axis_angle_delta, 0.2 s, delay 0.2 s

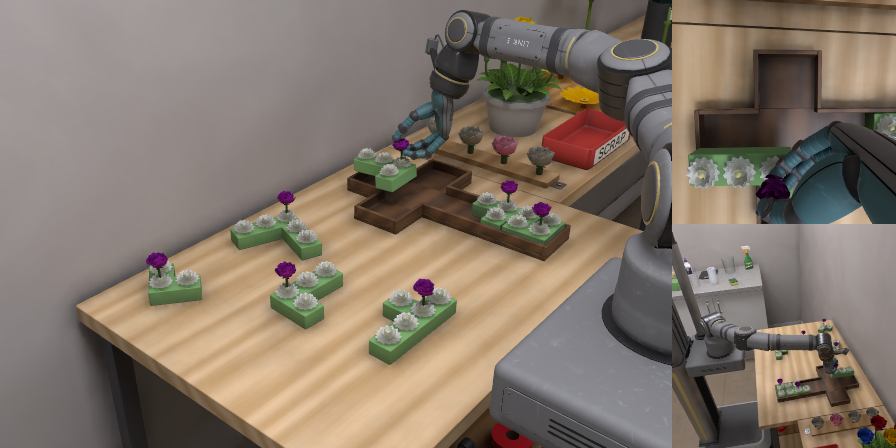R 605 -225 113, 60 58 -55, -39 -38 -84, 16, tips 13 24 104, 18 52 106, 4 54 105. Base. Camera -125 756 647, 58 -64 -49, -75 -67 -1

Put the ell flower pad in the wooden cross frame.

position: 0.0 -0.1 -1.5; rotation: 0.53 -0.82 -0.23 2.2; gripper: 0.1; thumb: 0.1 0.7 -0.2; index: -0.1 -0.4 -0.1; middle: 0.0 -0.1 0.0
base: 0.0 0.0 0.0
